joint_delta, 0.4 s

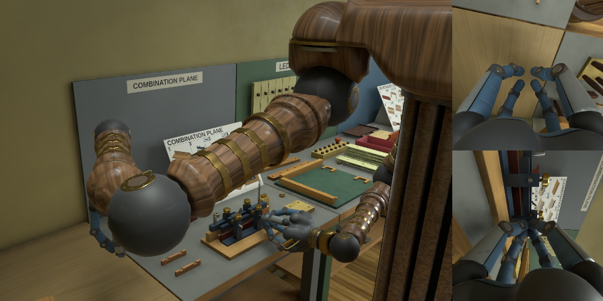R joints 37 33 -144 114 -63 -103 141, 417 74 69, 98 12 -12, 17 -70 69, 3, tips 0 -10 180, 12 0 181, 0 12 180, -13 0 180. L joints 107 79 -99 125 75 -89 82, 399 573 169, 0 0 -100, -47 -88 0, 25, tips 0 22 179, 23 0 179, 0 -23 179, -22 0 179. Torso joints 396. Base. Camera -451 874 728, 76 -55 -33, -58 -81 1

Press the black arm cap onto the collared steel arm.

R502506513495507514503497t500507498i490499495m500491497r509500496 L499500500499500500500501t500500500i500500500m500500500r500500500 B500500500
